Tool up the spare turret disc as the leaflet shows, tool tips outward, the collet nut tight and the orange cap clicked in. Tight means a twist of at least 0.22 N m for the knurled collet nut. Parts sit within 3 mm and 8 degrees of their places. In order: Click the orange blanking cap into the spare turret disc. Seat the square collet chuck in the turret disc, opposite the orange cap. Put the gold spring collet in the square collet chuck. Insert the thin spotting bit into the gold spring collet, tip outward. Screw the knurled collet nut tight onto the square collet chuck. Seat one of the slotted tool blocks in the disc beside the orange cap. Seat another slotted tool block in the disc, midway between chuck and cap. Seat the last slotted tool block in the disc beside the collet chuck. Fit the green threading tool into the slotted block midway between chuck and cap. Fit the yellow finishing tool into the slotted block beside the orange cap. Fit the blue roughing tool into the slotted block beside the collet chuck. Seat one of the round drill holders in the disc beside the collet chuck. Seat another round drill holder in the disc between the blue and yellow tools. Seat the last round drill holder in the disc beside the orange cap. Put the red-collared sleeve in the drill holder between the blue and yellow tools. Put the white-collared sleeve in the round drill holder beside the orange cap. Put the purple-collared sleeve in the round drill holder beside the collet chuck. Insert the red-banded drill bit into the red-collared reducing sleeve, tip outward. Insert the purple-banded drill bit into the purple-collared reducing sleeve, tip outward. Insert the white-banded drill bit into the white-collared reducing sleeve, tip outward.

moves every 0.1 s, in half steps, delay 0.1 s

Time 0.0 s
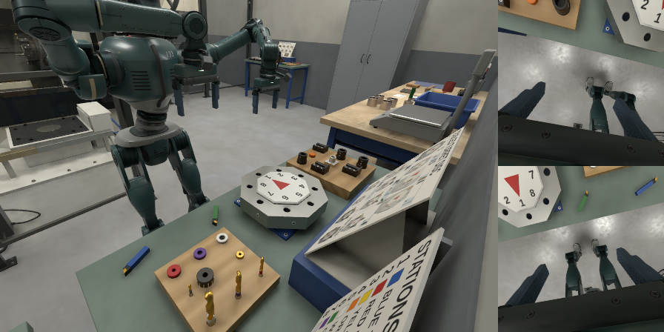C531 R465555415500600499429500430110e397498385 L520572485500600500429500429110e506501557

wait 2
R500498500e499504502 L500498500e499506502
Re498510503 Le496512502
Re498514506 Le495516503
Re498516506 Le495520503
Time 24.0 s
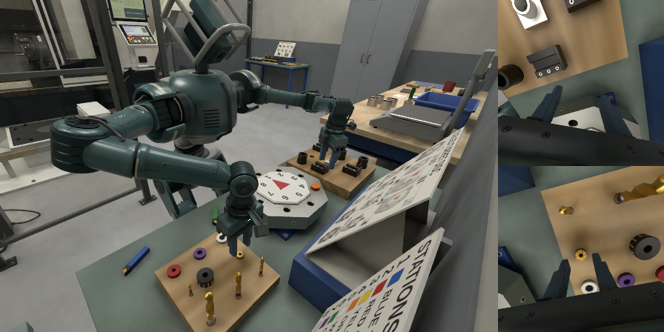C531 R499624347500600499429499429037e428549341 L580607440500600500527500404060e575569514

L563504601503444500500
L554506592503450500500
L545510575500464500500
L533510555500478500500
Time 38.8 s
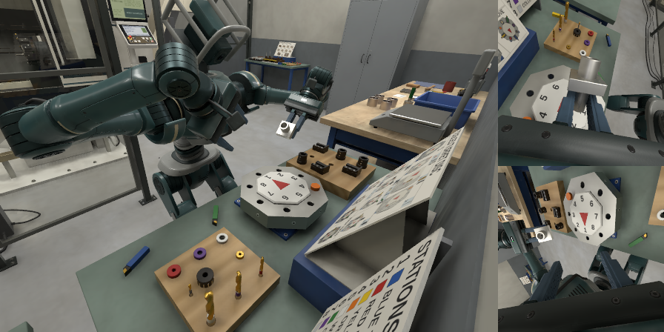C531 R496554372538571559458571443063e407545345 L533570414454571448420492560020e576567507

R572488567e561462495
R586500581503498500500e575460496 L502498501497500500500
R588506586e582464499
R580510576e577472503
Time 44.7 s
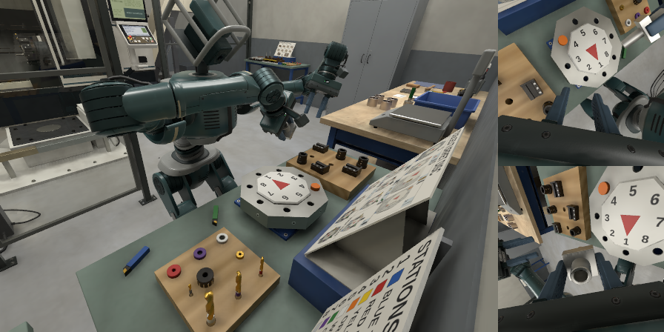C531 R532566410538570560458571443046e443534346 L561565450475592470404473497037e573554531

L575546598544426484500
L567542589535434482500e478490554
L555536575527448483500e478488547
L539530554516466487500
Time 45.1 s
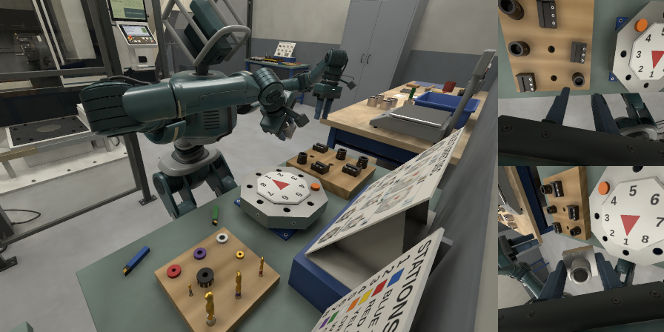C531 R532566410538570560458571443046e443533346 L576574471494600492419491442037e568554542

L523526532508486493500
L513518516
L505512507
L502508501
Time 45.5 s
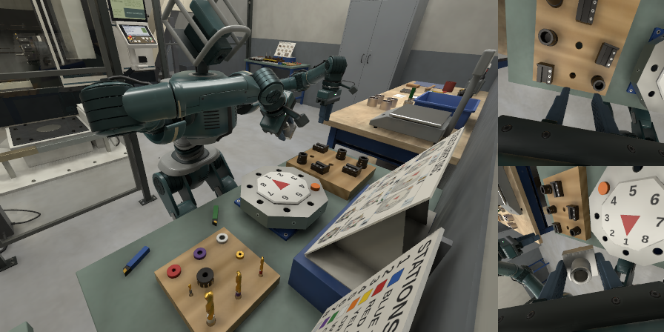C531 R532566410538570560458571443046e443533346 L582580480501600499429500430037e565554547

L500504500
hold
hold
R490500503496498499500
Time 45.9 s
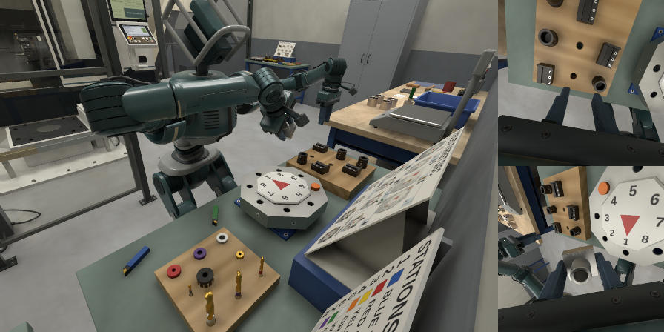C531 R532566410538570560458571443046e443533346 L582581480501600499429500430037e565555548

R480506502490496500500e488486503
R466530501475486503500e492478507
R454558499459476506500e504476511
R446582500446466510500e519470518
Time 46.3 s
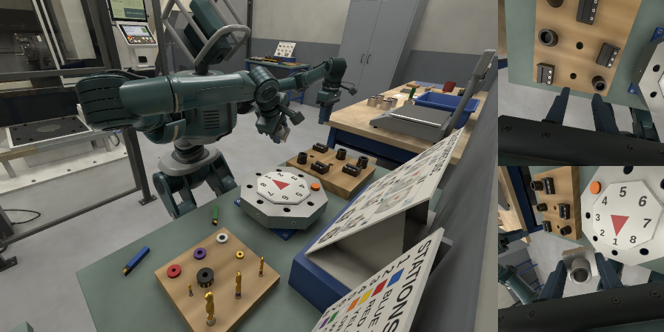C531 R526571411533579552462562431046e442531347 L582581480501600499429500430037e565554548

R440594498436458516500e537464524
R437596496435452520500e553462532
R438590494441454522500e561466539
R450576496455464521500
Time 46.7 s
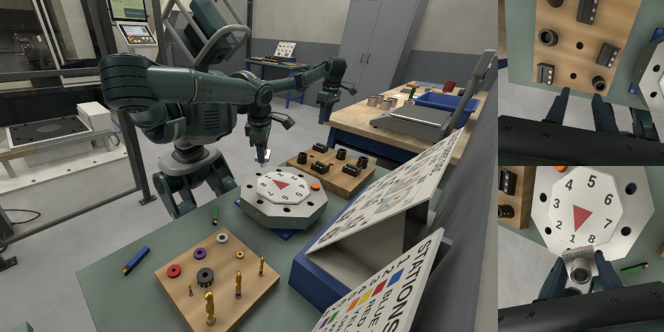C531 R514591410511598518485520403046e450524352 L582581480501600499429500430037e565554548

R463558498470474515500
R474540500485486509500
R484524500
R494512501
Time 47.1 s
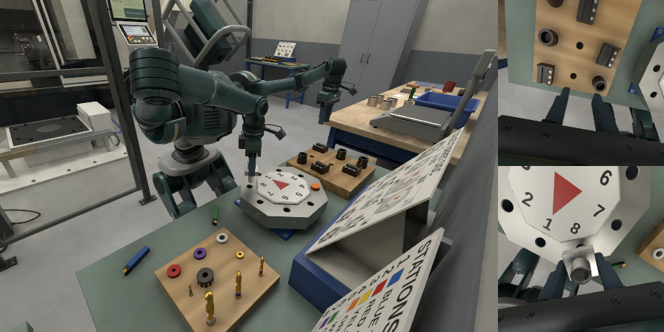C531 R507603409501600499500499400046e459521358 L582581480501600499429500430037e565555548

R499508502
R499504502
hold
hold
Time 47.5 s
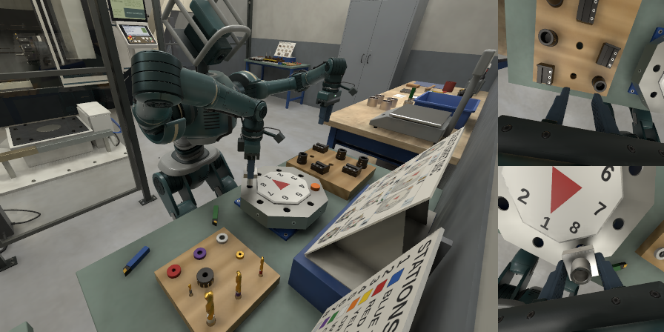C531 R506605410501600500500500400046e460522357 L582581480501600499429500430037e565555548

hold
hold
hold
R500494500
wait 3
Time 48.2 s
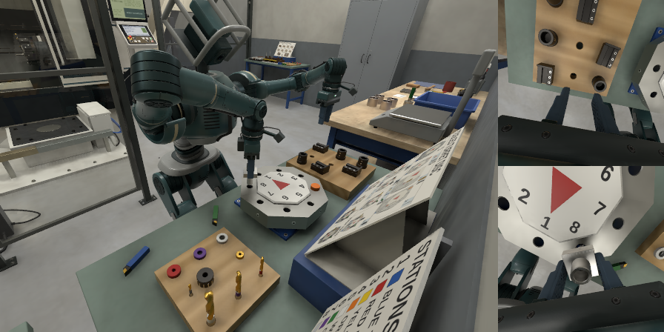C531 R506604410501600500500500400046e460522357 L582581480501600499429500430037e565555548

R502506501
R502514501
R500518500
R500520500
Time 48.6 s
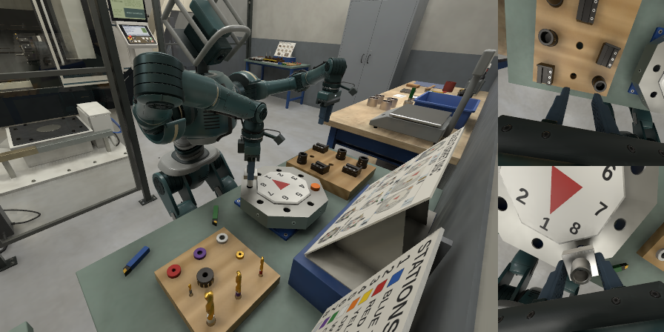C531 R506607410501600500500500400046e461523357 L582581480501600499429500430037e565555548

R499530502e515506504
R500538500
R500534500
R500524500
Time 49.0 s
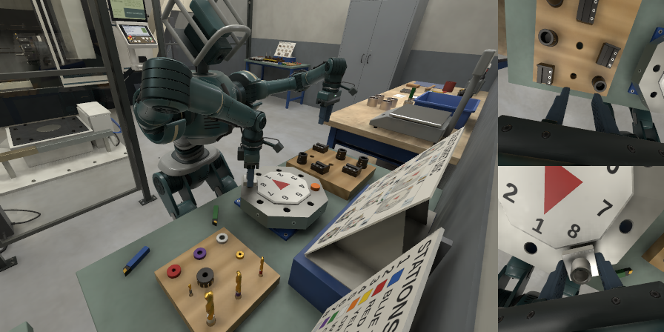C531 R506614410500600500500500400046e464525358 L582581480501600499429500430037e565555548

R500514500
R500506500
R500502500
hold
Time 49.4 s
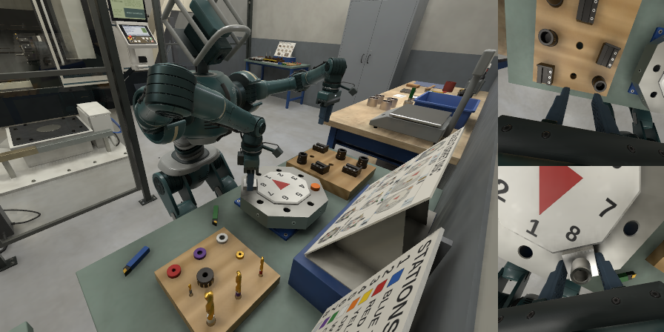C531 R506617410501600500500500400046e466527357 L582581480501600499429500430037e565555548

hold
R500498500500500500513
hold
hold
hold
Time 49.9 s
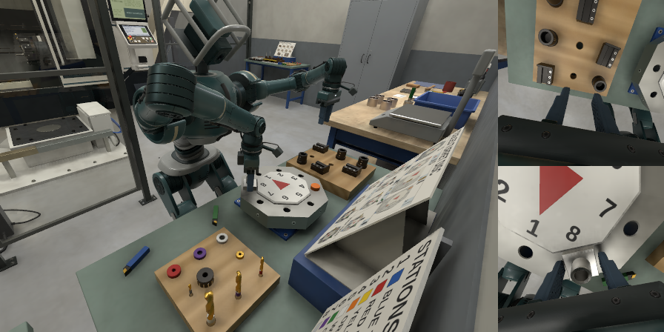C531 R506617410501600500500500400059e466527357 L582581480501600499429500430037e565555548

R500488500
R499468502
R498448499500502500500
R498432493e464470500
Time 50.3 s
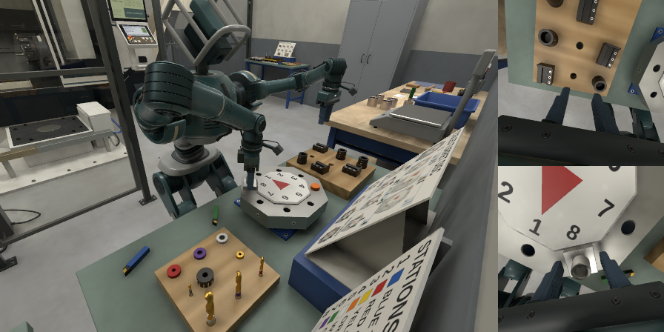C531 R506614410501600500500500400059e464526357 L582581480501600499429500430037e565555548

R497438469500512500500e451476491
R494466434502524501500e436494477
R489498404502536501500
R486522386499542502500
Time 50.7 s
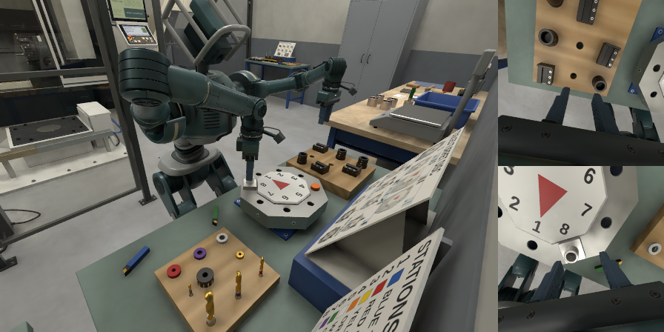C531 R505602403501600500490500400059e454522355 L582581480501600499429500430037e565554548

R486538379499546502500
R486544379500548500500
R488544380498548499500e441556471
R488544380498546499500e447568473
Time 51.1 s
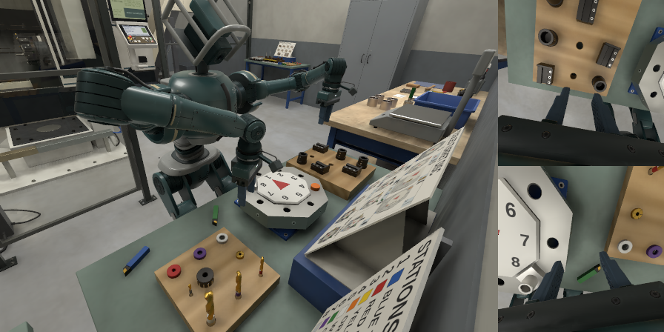C531 R503609377500600501458501409059e439530347 L582581480501600499429500430037e565555548

R489542389497542500500e458558479
R488540406497534500500e473538489
R494534431498522499500e487522494
R498526458500510500500
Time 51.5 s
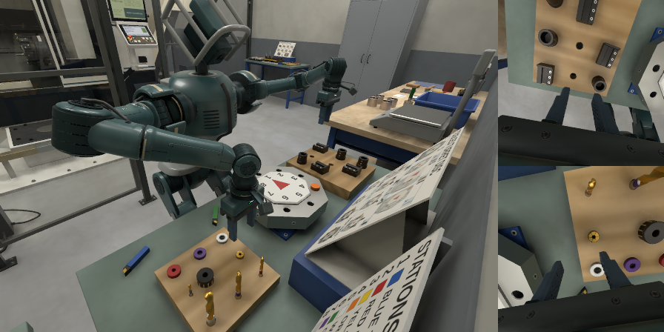C531 R500618354500600500432500426059e430542342 L582581480501600499429500430037e565554548

R499518479
R500512490
R501508496e497512498
R500504500
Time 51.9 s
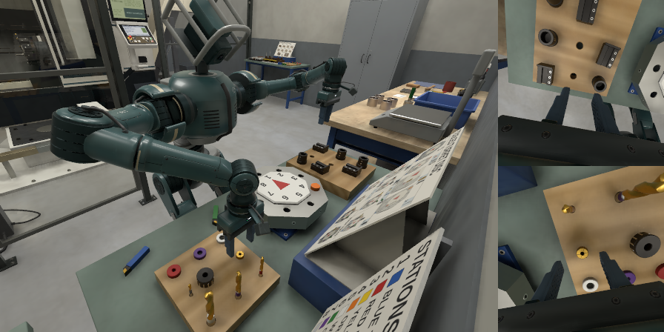C531 R500623348500600500429500429059e429544341 L582581480501600499429500430037e565554548

hold
hold
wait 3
R500502500
hold
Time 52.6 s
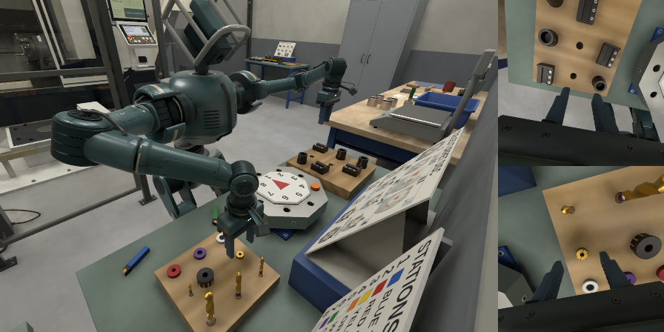C531 R500623348500600500429500429059e429546341 L582581480501600499429500430037e565555548

hold
hold
R500514497498500499477
R499528494497500500500
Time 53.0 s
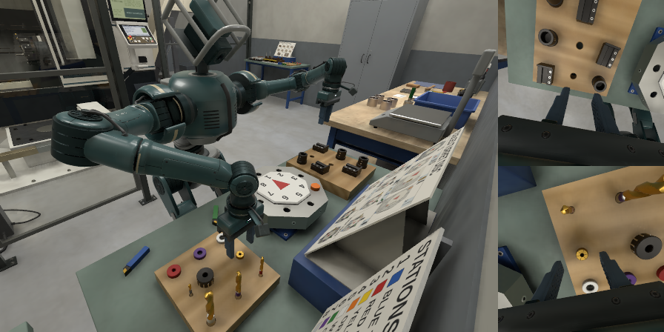C531 R500624347500600500429500429059e429546341 L582581480501600499429500430037e565555548

R498528496
R500520500
R500514500
R500510500
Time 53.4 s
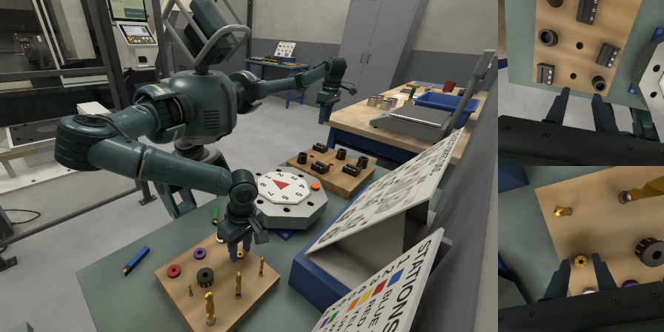C531 R499629347500600499429499429036e430548341 L582581480501600499429500430037e565554548

hold
R500502500
hold
hold
R500500500500500500464
